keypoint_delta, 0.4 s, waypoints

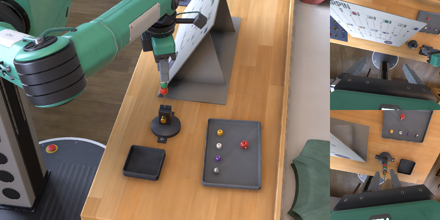R -34 855 1015, 1 100 0, 18 0 -98, 30. L -29 682 1262, 0 100 0, -16 0 -99, 110. Camera 1901, -2 70 72, 100 3 0

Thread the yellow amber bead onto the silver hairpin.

R501452500 L500500500
